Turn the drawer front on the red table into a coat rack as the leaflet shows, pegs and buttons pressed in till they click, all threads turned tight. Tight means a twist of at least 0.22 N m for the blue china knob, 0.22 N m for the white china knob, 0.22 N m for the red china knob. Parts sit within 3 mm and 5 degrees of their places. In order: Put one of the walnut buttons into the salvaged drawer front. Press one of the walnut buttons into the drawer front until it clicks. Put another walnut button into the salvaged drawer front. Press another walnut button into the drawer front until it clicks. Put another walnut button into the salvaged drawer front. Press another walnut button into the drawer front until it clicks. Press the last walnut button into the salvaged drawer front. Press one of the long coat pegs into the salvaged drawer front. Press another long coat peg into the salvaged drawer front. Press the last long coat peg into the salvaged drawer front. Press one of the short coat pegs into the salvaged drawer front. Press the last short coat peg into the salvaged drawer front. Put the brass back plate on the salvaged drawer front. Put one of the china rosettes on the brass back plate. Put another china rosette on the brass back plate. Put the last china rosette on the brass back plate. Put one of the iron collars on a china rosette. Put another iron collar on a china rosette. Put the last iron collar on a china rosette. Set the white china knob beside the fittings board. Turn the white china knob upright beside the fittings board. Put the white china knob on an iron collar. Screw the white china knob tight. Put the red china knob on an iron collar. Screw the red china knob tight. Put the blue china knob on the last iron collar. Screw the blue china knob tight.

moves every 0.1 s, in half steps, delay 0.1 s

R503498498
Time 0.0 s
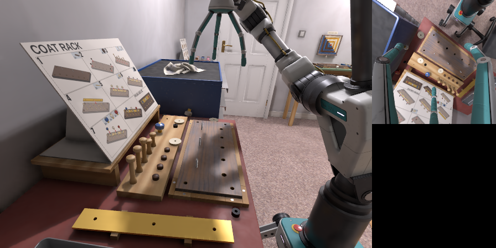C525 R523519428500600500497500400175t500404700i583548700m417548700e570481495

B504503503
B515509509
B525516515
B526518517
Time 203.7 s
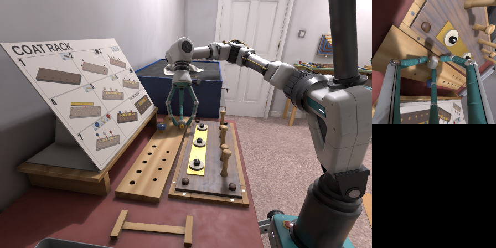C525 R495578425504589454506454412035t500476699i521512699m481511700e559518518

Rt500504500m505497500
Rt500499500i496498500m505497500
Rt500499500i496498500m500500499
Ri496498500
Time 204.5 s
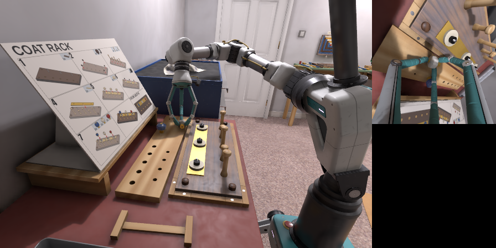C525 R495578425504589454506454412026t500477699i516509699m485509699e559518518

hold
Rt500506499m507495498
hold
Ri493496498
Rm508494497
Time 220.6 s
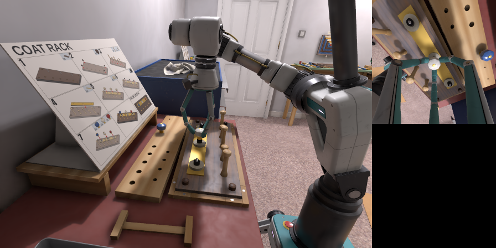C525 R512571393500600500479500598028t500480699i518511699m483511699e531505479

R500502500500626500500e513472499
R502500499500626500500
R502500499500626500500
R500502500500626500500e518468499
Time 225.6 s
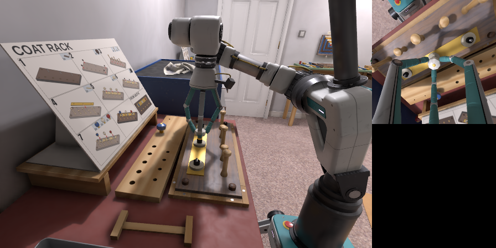C525 R512570393500600500409500458033t500478700i520512700m480511700e527515478

R502498499500550500500t500505498i495497498m505497498
R501500497500592500500t500511496i486492495m513492495e508484505
R502500499500622500500t500518494i478489491m520487491
R502498499500630500500t500520494i475488491m521486491
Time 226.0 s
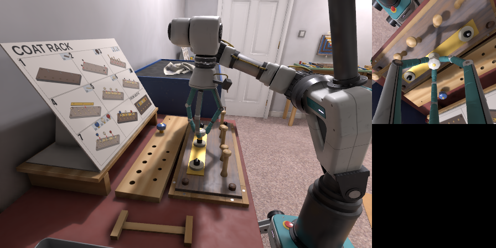C525 R511571393500600500400500492029t500479699i519510700m483511699e528513479

R501498497500632500500t500519494e512474504
R501498497500634500500
R502498499500634500500i476489491m521486491
R502498499500634500500e515468502
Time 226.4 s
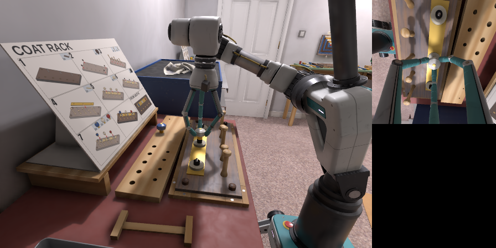C525 R512571393500600500419500559028t500480699i518510699m483511699e529509479

R502498499500634500500
R502498499501634502500
R502498499501634502500e517468501
R500498500500634500500
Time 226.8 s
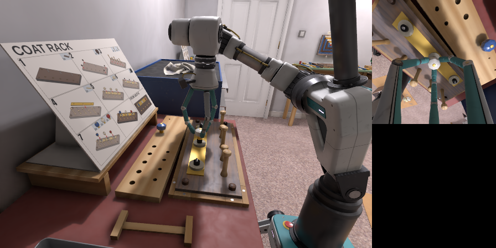C525 R512571393500600500489500599028t500480699i518510699m483510699e532503479

R502498499500634500500e521462499
R500498500500634500500
R502496499500634500500
R502498499500634500500
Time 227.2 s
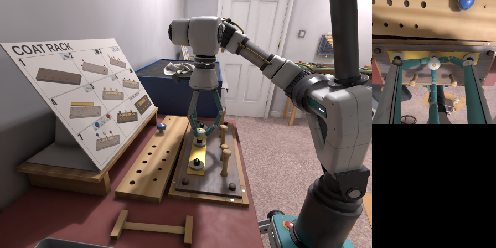C525 R512571393500600500573500568028t500480699i518510699m482510699e537494478

R502498499500634500500e523462491
R502498499503634501500
R502498499502634499500
R502496499500634500500
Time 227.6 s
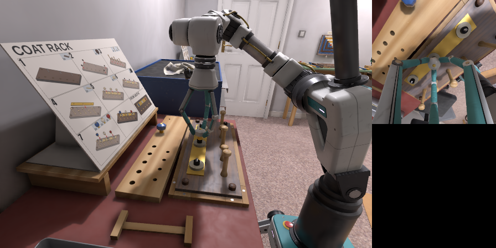C525 R511571393500600500600500493028t500480699i517511699m482510699e541487476

R502496499500634500500e515478493
R503498498501634502500e510484494
R502498499501634502500e502496496
R502498499501626502500
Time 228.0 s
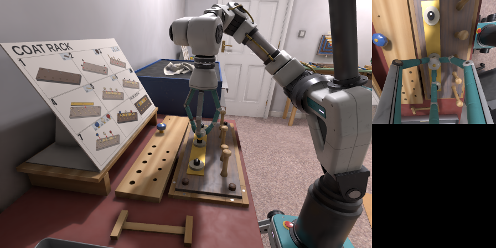C525 R511571393500600500562500422028t500480699i517511699m482511699e544483475

R502498499500588500500
R502496499500546500500t500517495i477486491m522485491
hold
hold
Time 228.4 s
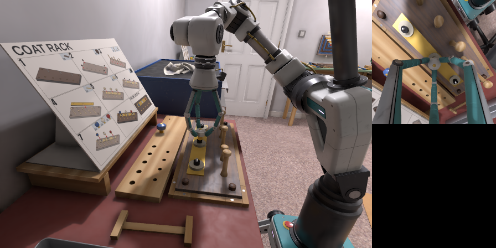C525 R511571393500600500518500402028t500480699i518511699m482511699e545481474

hold
R502498499500498500500t500513496i483490494m517488494
R502498499500496500500t500504499i494497498m506496498
R502498499500494500500t500499500i501500500m499500500
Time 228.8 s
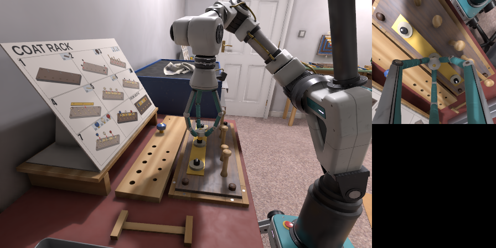C525 R511571393500600500518500402028t500480699i518511699m482511699e545481474

R501498497500486500500t500499500i501500500m499501500
R502498496500450500500t500498500i501500500m499501500
R502498496500410500500t500498500i502500500m499501500
R502498499500380500500t500495500i504502500m497502500
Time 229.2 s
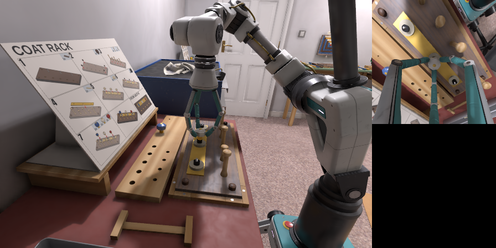C525 R511571393500600500529500404033t500478699i520513700m480512700e544483475

R502498499500370500500t500495500m497502500
R502498499501366502500t500497500i502501500m497501500e473544509
R502498496501366502500i501500500
R502498496500366500500
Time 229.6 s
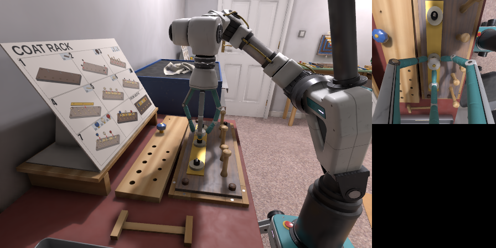C525 R511571393500600500592500460042t500473699i523514700m476514700e538492478

R501498497500368500500e476544507
R502498499500368500500
R503498498501366502500
R503498498501366502500e480542505
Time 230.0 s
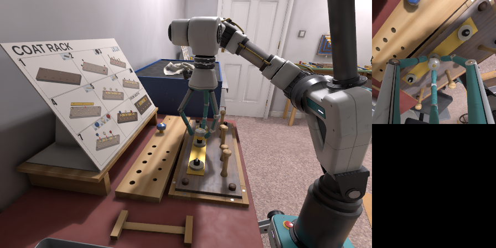C525 R512571393500600500592500540042t500473699i524514700m476514700e534499479

R501498497500366500500
R501498497502368499500e485532502
R501500497500368500500
R501498497500366500500
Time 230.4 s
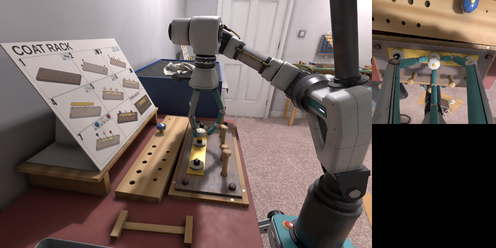C525 R512571393500600500542500591042t500473699i524514700m476514700e532504479

R502496499500366500500
R503496498500366500500e487534501
R503498498500366500500
R501498497500366500500
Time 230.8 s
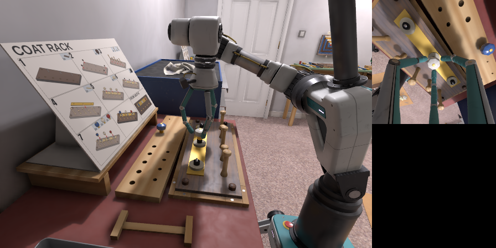C525 R512571393500600500462500593042t500473699i524514700m476514700e529510479

R502500499500368500500
R501498497500368500500e490528499
R503498498500366500500
R503498498501366502500e500502500
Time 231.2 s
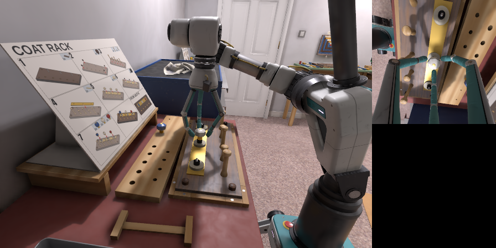C525 R511571393500600500403500526042t500473699i524514700m476514700e527516478

R501498497501374502500t500502500i497498500m503498500e501500502
R501498497501414502500t500504500i495497500m505497500
R502498499500460500500t500504500
R502500499502492499500t500504500i495497500m505497500
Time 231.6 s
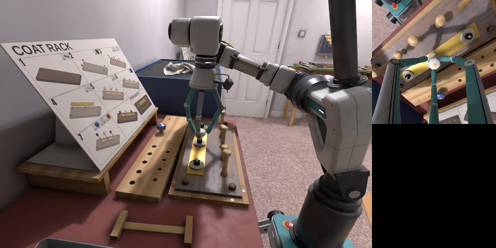C525 R511571393500600500408500460035t500476699i520512700m480512700e527516478

R502498499500510500500t500504500i499499500m505497500
R502498496500550500500t500501500i498498499m502499499
R502498499500592500500t500506498i489494496m510494496e509482507
R502498499500622500500t500512496i482491494m516490494
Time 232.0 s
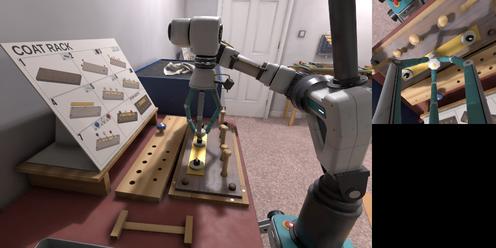C525 R511571393500600500403500475032t500477700i520511700m482511700e527514478

R502498499500632500500t500512496i482492494m515489494
R502498499500634500500e513474506
R501496497500634500500
R502496496500634500500i483494495
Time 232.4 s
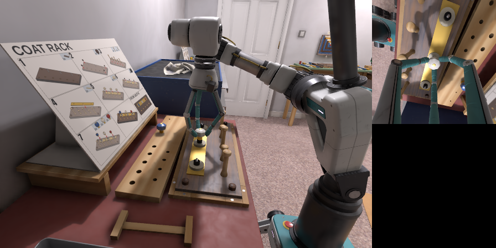C525 R511571393500600500410500543029t500479699i519509699m483511699e529511479

R501498497501634502500e513472502
R502496499501634502500
R502496499501634502500e519464505
R502496499500634500500t500512496i482493494m516489494
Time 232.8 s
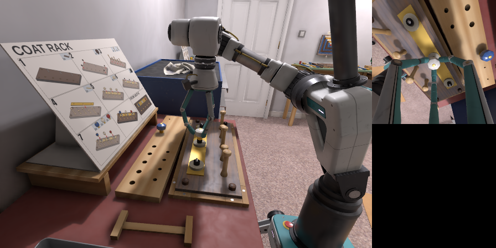C525 R512571393500600501470500595029t500479699i518510699m482510699e531505479

R502498499500634500500
R501496497500634500500e520464502
R502496499501634502500t500512497
R502496499501634502500t500514496i481491493m519489493
